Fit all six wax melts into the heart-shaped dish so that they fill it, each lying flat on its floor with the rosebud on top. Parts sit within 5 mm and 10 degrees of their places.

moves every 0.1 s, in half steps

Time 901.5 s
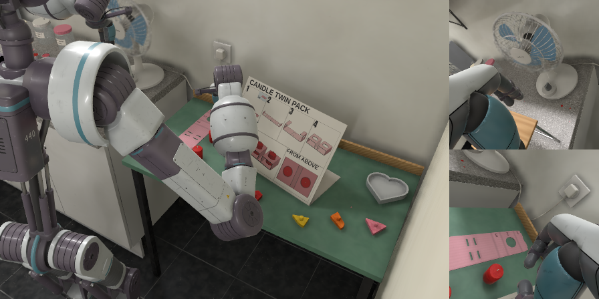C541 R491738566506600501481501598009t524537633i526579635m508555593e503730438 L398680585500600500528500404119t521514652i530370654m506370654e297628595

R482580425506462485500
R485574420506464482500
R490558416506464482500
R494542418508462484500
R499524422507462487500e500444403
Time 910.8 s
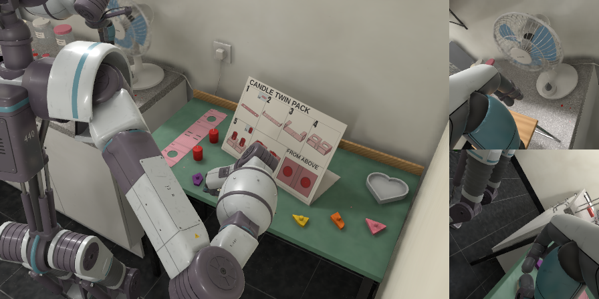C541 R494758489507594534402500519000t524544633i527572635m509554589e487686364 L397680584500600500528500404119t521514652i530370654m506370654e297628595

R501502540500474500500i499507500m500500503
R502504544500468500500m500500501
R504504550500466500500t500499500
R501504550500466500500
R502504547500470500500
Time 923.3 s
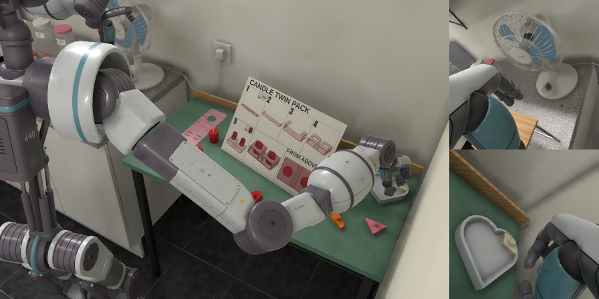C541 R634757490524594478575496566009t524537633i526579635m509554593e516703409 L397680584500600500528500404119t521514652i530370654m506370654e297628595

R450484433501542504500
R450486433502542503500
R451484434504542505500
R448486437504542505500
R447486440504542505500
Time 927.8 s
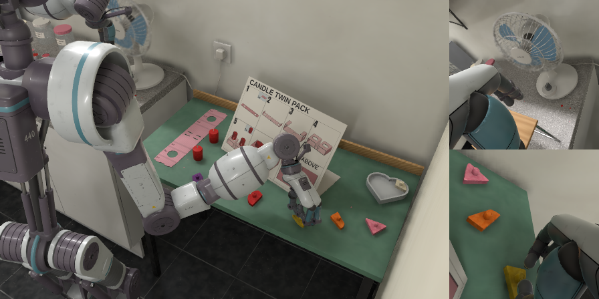C541 R557771475489599491555499417009t524537633i526579635m509554593e443756470 L397680584500600500528500404119t521514652i530370654m506370654e297628595

R500522500
R500514500
R500508500500498500500
R500508500t501500500i500501501
hold
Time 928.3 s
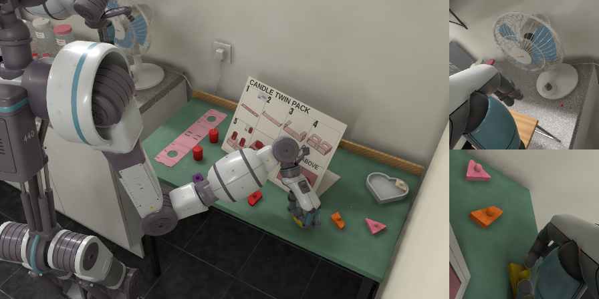C541 R557774475489599491556499417008t524537633i526578634m509554593e442757469 L397680584500600500528500404119t521514652i530370654m506370654e297628595

Ri500501502
hold
R500506500i500499502
R500504500i500497501
R500502500i500496501
Ri500496501
Ri500496501
Ri501496501
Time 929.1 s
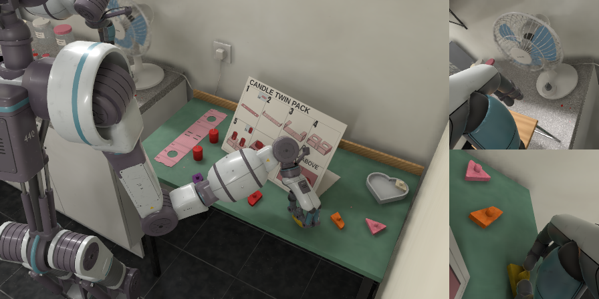C541 R557774475489599491556499417007t524537633i527574635m509554593e442757469 L397680584500600500528500404119t521514652i530370654m506370654e297628595

Ri501496501
Ri501496501
Ri500496501
Rt500503499i499500500
Rt500505498i500500499m500500498
R498502501t500507498i500498499m500499496
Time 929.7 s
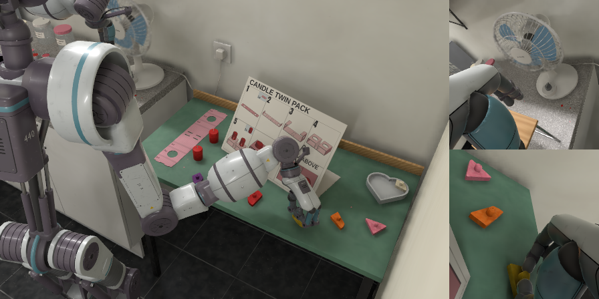C541 R557774475489599491556499417003t524538633i528569634m509554592e442757469 L397680584500600500528500404119t521514652i530370654m506370654e297628595

R498492501
R500482500i501496499m500500496
R504472499500494500500t501506498i501495498m500500496e513500487
R512466496500486500500m500500496
R524464486500478500500m500500496
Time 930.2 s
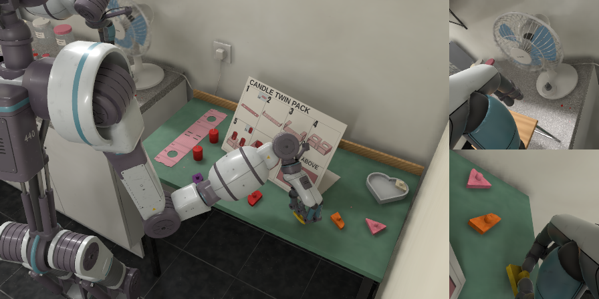C541 R557769475490599490560498420001t524540633i528569635m509554586e444757467 L397680585500600500528500404119t521514652i530370654m506370654e297628595

R537464479500472500500
R554468468500468500500m500500496
R566472461503464500500
R578480454503462500500m500501497
R584488452502460499500e550486430
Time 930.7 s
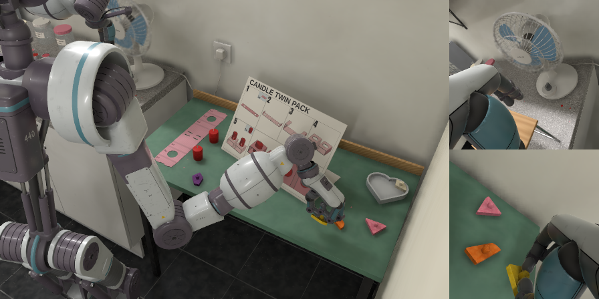C541 R573761465492599488581499442002t524540633i527569635m509555580e454755456 L397680584500600500528500404119t521514652i530370654m506370654e297628595

R591496464502458499500
R596498480502458499500t501505499m500501499
R598500504502458499500
R595500520502460496500
R588500527502462496500
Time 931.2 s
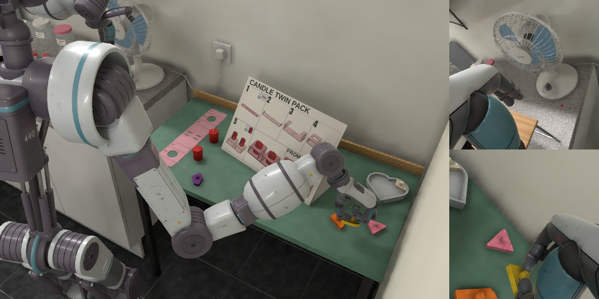C541 R597761464497599486596500474002t524540633i527569635m509556579e470750444 L398680584500600500528500404119t521514652i530370654m506370654e297628595

R584500526503464498500
R582500530503464498500
R580500536503466498500
R571502548503464498500
R564500562502462499500
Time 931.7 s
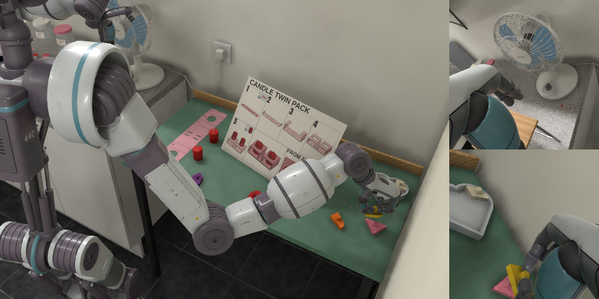C541 R616761473501599486600500504002t524540633i527569635m509556579e485742441 L398680584500600500528500404119t521514652i530370654m506370654e297628595

R567502575502462499500
R574500584503466498500
R580500585503470498500
R580500582503476498500
R574500574502480499500
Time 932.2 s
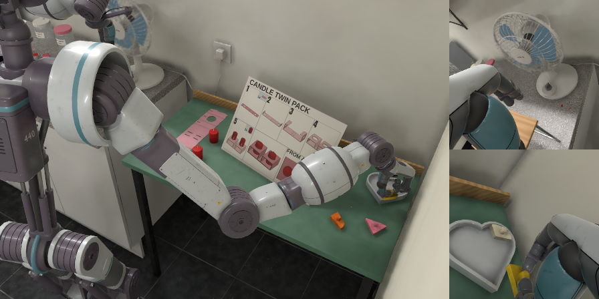C541 R635761492505599486596500529002t524540633i527569635m509556579e502731447 L398680584500600500528500404119t521514652i530370654m506370654e297628595

R564504564504484499500
R550512550503488498500
R537522537503492498500
R520528522502494499500
R510524513
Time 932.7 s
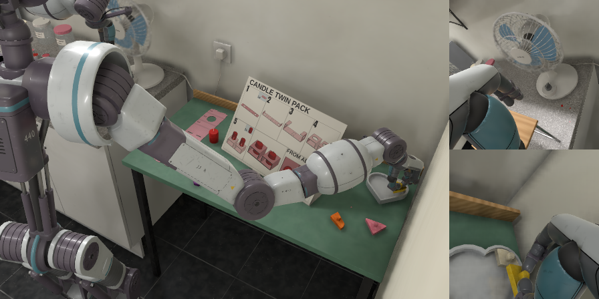C541 R645765502505599487593500537002t524540633i527569635m509556579e513722455 L397680584500600500528500404119t521514652i530370654m506370654e297628595

R501518504
hold
hold
hold
hold
R502504503500504500500
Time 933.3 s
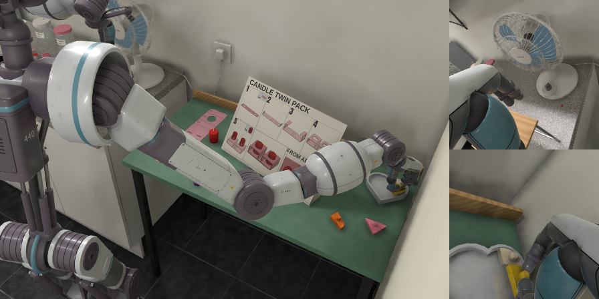C541 R645767502506599488593499537002t524540633i527569635m509556579e512722455 L397680584500600500528500404119t521514652i530370654m506370654e297628595

R502508506500508500500
R502510506500508500500
R501510502
R500508500
R500508500
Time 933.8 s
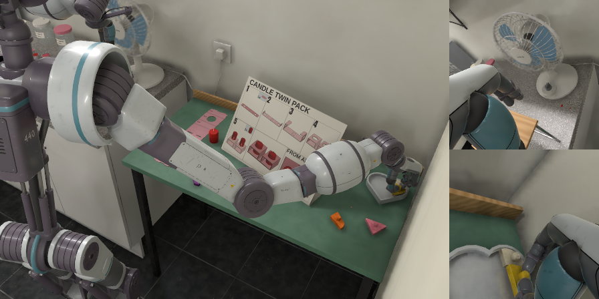C541 R645769503505599487594499533002t524540633i527569635m509556579e512722457 L397680585500600500528500404119t521514652i530370654m506370654e297628595

R502508499
R504508499500498500500
R504508499
R504508499
R502508499
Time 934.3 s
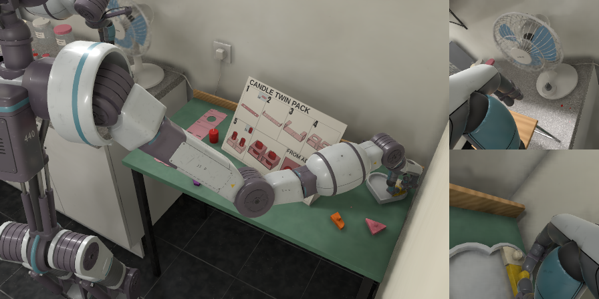C541 R646771503505599487594499534002t524540633i527569635m509556579e513722457 L397680584500600500528500404119t521514652i530370654m506370654e297628595

R500506500
R500506500
hold
R500506500500498500500
hold
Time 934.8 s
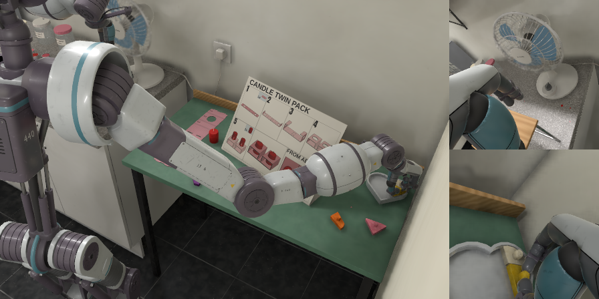C541 R646771503506599488594499535002t524539634i528569635m509556579e513722457 L397680584500600500528500404119t521514652i530370654m506370654e297628595

R500506500500500500500
R500504500t500503499i500498499
Rt500500501i500499500
R500502500t500499500i500501500
R497502500
R496504498t500499500i500501500
Rt500498500i500501500
Rt500494500i499506500m500500501
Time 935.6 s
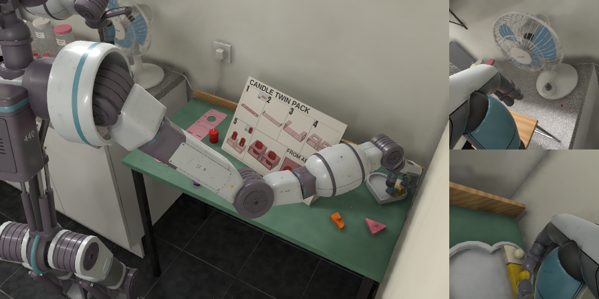C541 R645771502506599488594499534005t524538634i527571635m509556579e512722457 L397680584500600500528500404119t521514652i530370654m506370654e297628595

Rt501494500i499510500m500499506
Rt501495500i499511501m500498509
R500498500i499509501m500498509
R500488500t500503500i499502501m500500508
R498472497t500501499i500499500
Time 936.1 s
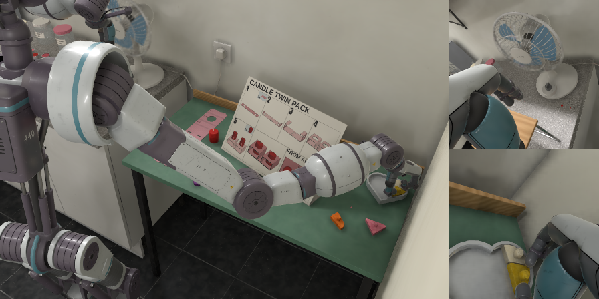C541 R645771502506599488594499534015t524532633i526582635m509554590e512723457 L397680584500600500528500404119t521514652i530370654m506370654e297628595

R490452487500502500500t500503499i500495499m500501500
R477436477500506500500t500501500i500499500m500500501
R460424465500510500500t500499500
R448416457500514500500t500501500i500499500m500500501
R438414450498516501500i500500501m500500501
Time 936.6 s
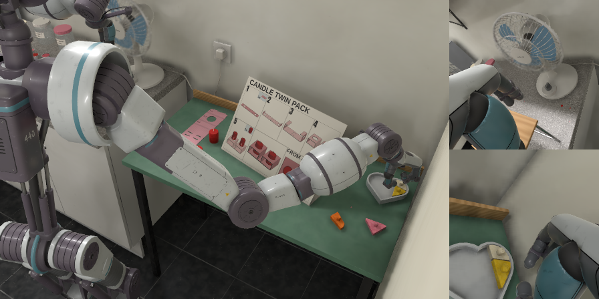C541 R638755496506599488596498529012t524534633i526580635m509554592e508726450 L397680584500600500528500404119t521514652i530370654m506370654e297628595

R435416450500518503500t500500501i500500501
R434430455502526503500t500502500i500498500m500500499
R440448463507532505500t500501501i500500499m499500500
R449456477509536505500t500502500
R458458485509536505500i500501500m500500501
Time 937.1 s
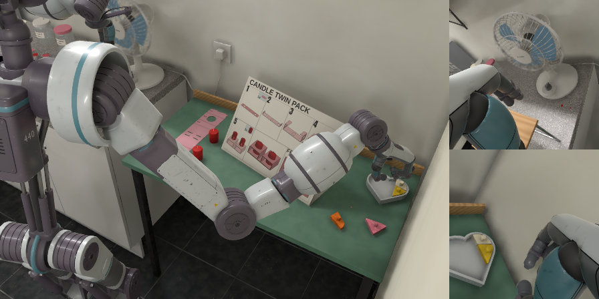C541 R623738486503600492600498507009t524536633i526579635m508554592e500733448 L397680584500600500528500404119t521514652i530370654m506370654e297628595

R459470484508538504500
R460488478505542503500
R461508473504544502500
R461524470503542500500
R465536469501542502500
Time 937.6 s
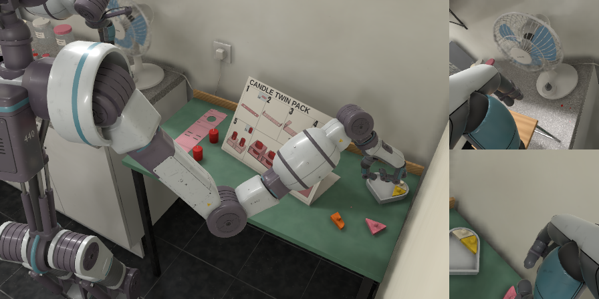C541 R613736481500600498596499472009t524537633i526579635m509554593e493738453 L397680584500600500528500404119t521514652i530370654m506370654e297628595

R472542471501542502500
R478544472501544502500
R479546470502544499500
R477544475500544500500
R475540479500542500500
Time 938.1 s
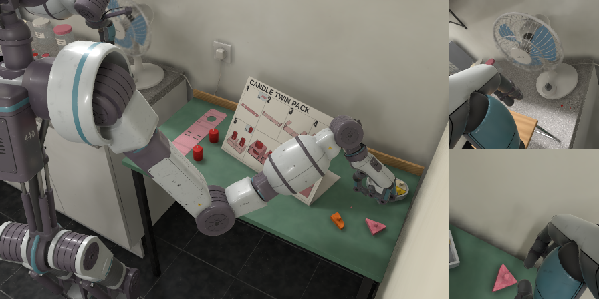C541 R608746474500600501582500443009t524537633i526579635m509554593e486743459 L398680584500600500528500404119t521514652i530370654m506370654e297628595

R472536487498542501500
R467532490497542500500
R459526499497542500500e479508532
R451520506498542501500
R446516512498542501500e473506559
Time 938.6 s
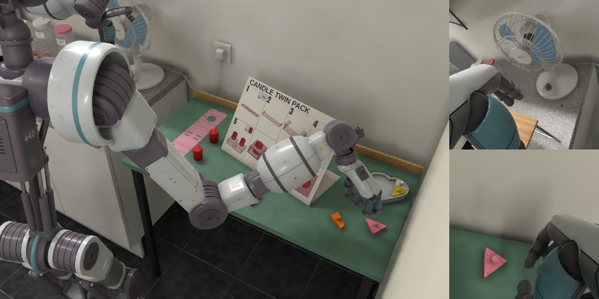C541 R598753472501600501553500415009t524537633i526579635m509554593e480745467 L398680584500600500528500404119t521514652i530370654m506370654e297628595

R444516516498540501500e466504583
R447516516498536501500e463500593
R456518515498530501500e467496584
R466520509497520502500e471496564
R477522503497510502500e477498541
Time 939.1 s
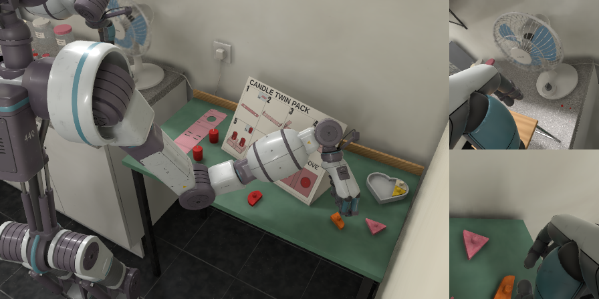C541 R586757475501600501528501404009t524537633i526579635m509554593e471746486 L397680585500600500528500404119t521514652i530370654m506370654e297628595

R487516500e486500521
hold
hold
hold
hold
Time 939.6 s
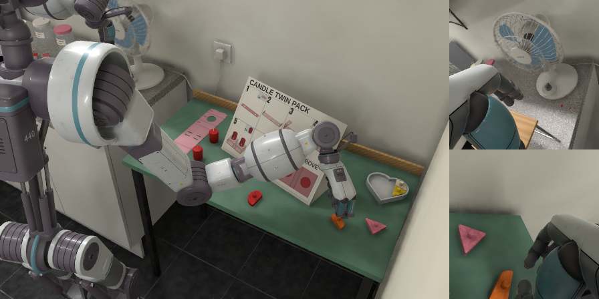C541 R585759475500600500527500404009t524537633i526579635m509554593e469746489 L397680584500600500528500404119t521514652i530370654m506370654e297628595

R503512500
R506526501
R508538501
R510542503
R507542502
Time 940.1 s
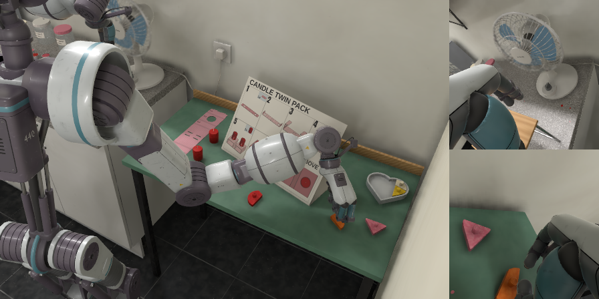C541 R586765475500600500527500404009t524537633i526579635m509554593e469746489 L397680584500600500528500404119t521514652i530370654m506370654e297628595

R506540501
R503534500
R500528500
R500520500
R500514500
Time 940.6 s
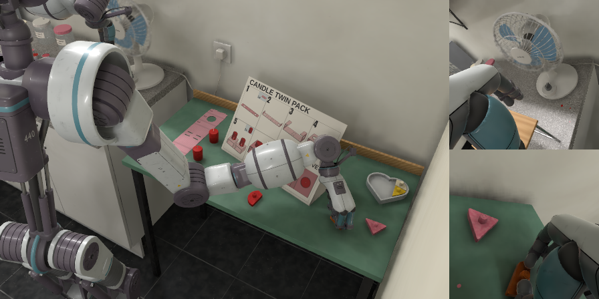C541 R587773475500600500527500404009t524537633i526579635m509554593e467747488 L397680584500600500528500404119t521514652i530370654m506370654e297628595

hold
hold
R500508500501500502500
Ri500501502
Ri499501502
R501506502t500503500i500498501
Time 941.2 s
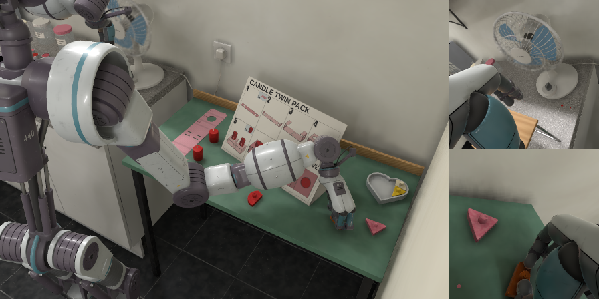C541 R587774475500600500527500404008t524537633i527578634m509554593e467747488 L397680584500600500528500404119t521514652i530370654m506370654e297628595

R501504502t500504500i500496501
Rt500499500
Rt500499500i500496501
Ri500496501
Ri500496501
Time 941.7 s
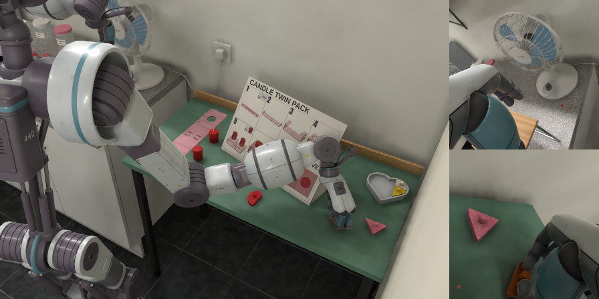C541 R587773475500600500527500404005t524537633i527572635m509554593e467747488 L397680584500600500528500404119t521514652i530370654m506370654e297628595

Ri500496501
R500504503i500496501
Rt500502500i500501501
Rt500504499i500500499m500500499
Rt501506498i501499499m500500496
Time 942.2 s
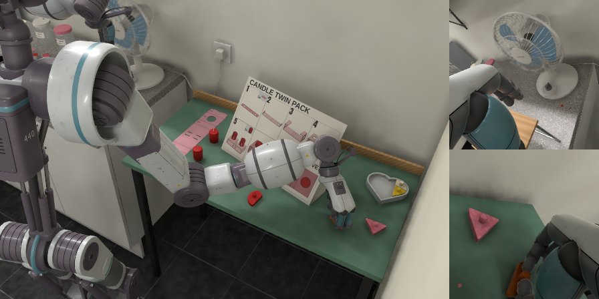C541 R587773475500600500527500404003t524538633i527570635m509554593e467747488 L397680584500600500528500404119t521514652i530370654m506370654e297628595

R500502500t501506498i501497499
R500492500m500500496
R502482499500498500500i500496499m500500496
R502466496500494500500i500495498m500500496
R502456493500486500500
